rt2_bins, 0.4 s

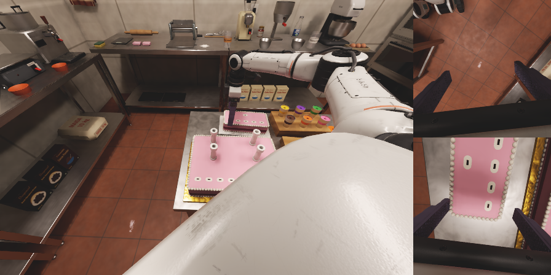R 495 -503 99, 0 0 -100, -69 73 0, 128. L 360 360 327, 0 1 -100, 0 100 1, 128. Base. Head -39 48. Camera 131 -49 558, 52 -42 -75, -63 -78 0

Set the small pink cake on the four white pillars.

0 100 91 128 128 128 130 0 128 128 128 128 128 128 0 128 128 128 128 128
